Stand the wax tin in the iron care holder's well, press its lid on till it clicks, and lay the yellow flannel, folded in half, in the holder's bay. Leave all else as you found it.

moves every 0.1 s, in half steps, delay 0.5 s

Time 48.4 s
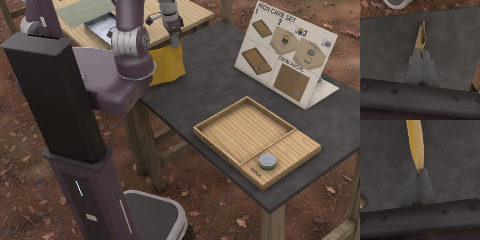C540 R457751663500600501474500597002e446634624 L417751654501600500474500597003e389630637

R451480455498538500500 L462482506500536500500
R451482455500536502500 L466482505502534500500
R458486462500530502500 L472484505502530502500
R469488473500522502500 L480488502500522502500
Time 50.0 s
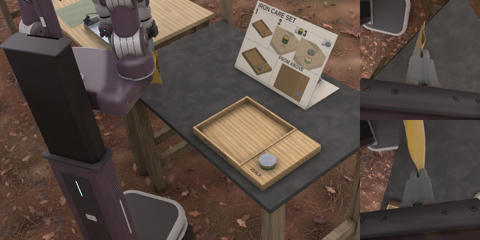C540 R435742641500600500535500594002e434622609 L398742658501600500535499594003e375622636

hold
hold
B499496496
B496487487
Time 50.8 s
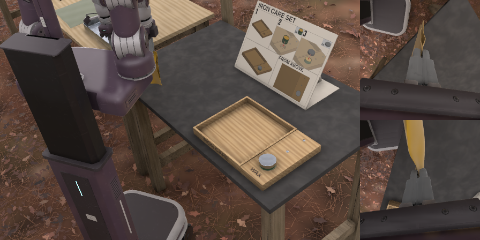C540 R436742641500600500535500593002e435622609 L398742657501600500535499594003e376622636

B480444443
B478439438
B478436435
B477436435
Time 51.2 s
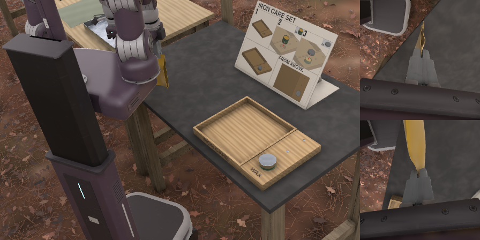C540 R452742626500600500544500590002e448622594 L416742646501600500544500590003e392622626

B478437437
B479440439
B481445444
B483451450
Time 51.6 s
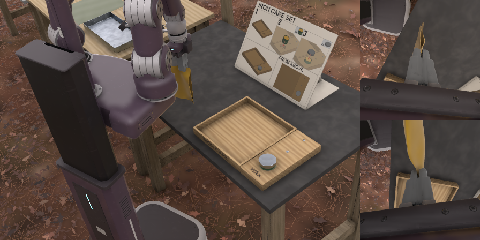C540 R478742594500600500560500580002e469622563 L447742620501600500559500580003e420622605

B486459459
B489469468
B493479478
B497489489
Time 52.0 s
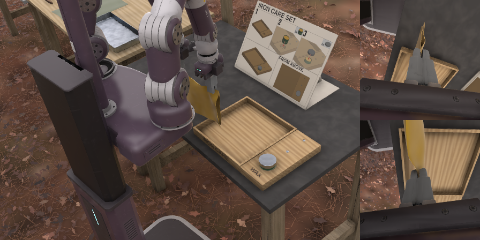C540 R498742561500600500572500570002e484622529 L471742591500600500571499570003e443622579

hold
hold
hold
hold
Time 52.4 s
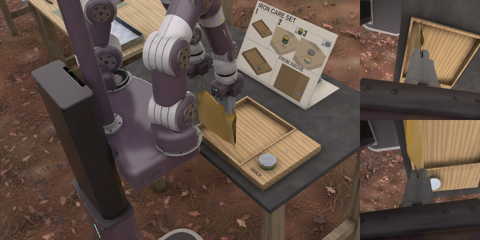C540 R507742536500600500579500561002e489622509 L484742569501600500579499561003e454622563

hold
hold
hold
hold
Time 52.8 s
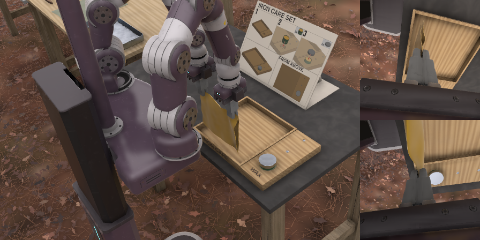C540 R508742535500600499580500560002e490622508 L485742568501600500580500561003e455622562

hold
hold
hold
hold
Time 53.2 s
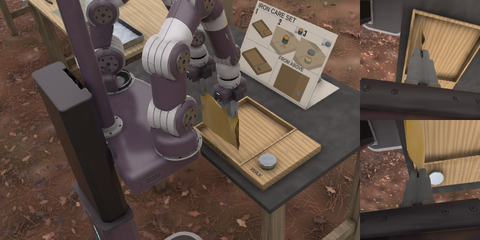C540 R508742534500600500580500560002e490622508 L485742568501600500580499561003e455622562

R504528502500498500500 L502526502500498500500
R511556507502496500500 L507554505500496502500
R526568516 L521566514
R537564525500498500500 L534564523
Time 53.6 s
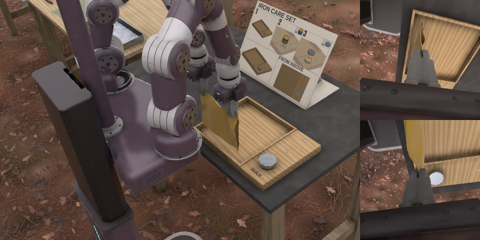C540 R508742534500600500580500560002e490622508 L485742568501600500580499561003e455622562

R543560528 L543558528
R545554532 L545554532
R545552532 L546552534
R545552532 L546552534
